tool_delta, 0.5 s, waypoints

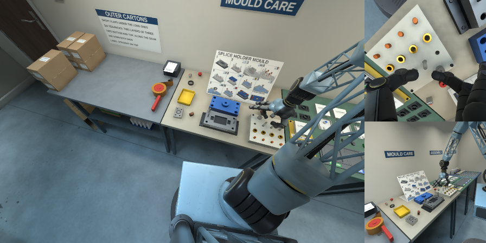R 523 727 446, -2 100 3, -53 -4 84, 28, tips 0 -27 158, 30 125 157, 0 24 160, -30 125 157. Base. Camera 788, 0 86 52, 100 0 0

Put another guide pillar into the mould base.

R504501520501499500489t500506500i500500500m500493500r500500500
